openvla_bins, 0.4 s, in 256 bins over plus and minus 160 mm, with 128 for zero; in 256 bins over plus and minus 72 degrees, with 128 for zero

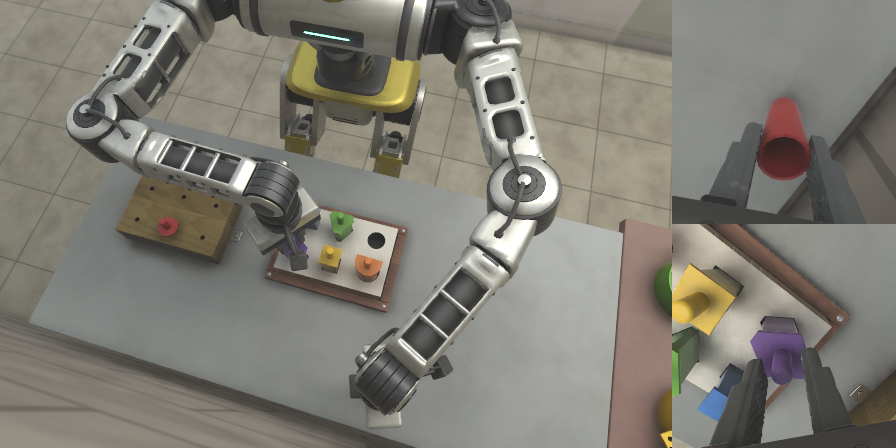R -80 32 831, 3 38 93, -83 53 -19, 26. L 67 267 761, 3 37 93, 4 93 -37, 33. Base. Camera 895, -3 -37 -93

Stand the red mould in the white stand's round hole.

108 113 102 128 131 135 61 127 63 91 128 129 130 68 128 128 128
